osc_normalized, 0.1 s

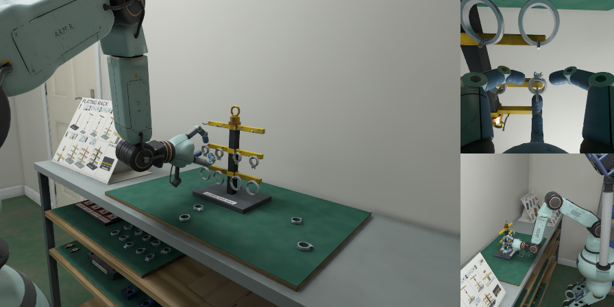R 605 198 150, 99 0 -10, 5 88 48, 39, tips 0 -28 132, 24 14 132, -24 13 132. Base. Camera -63 -444 356, 75 62 -23, 64 -77 4

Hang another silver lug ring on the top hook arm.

[-0.026, 0.000, 0.000, 0.000, 0.000, 0.000, 0.44, 0.000, 0.000, 0.000, -0.002, -0.002, 0.006, 0.000, 0.000, 0.000, 0.000, 0.000, 0.000]
